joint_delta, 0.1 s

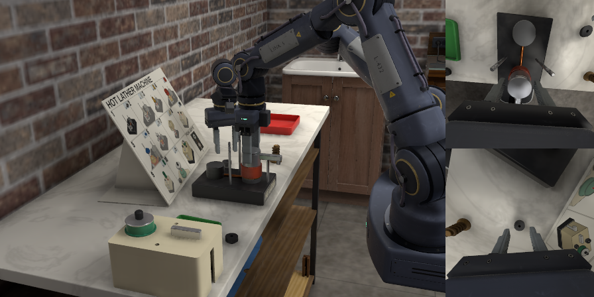R joints 8 54 26 67 -43 72 -97, 598 -175 56, -1 0 -100, 84 55 0, 41. L joints -52 47 -34 86 7 61 22, 471 -5 113, 0 0 -100, 0 -100 0, 61. Torso joints 511. Base. Camera 132 1123 555, 32 -88 -34, -94 -34 -3

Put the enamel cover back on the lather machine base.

L500498499498499504500500 B500500500
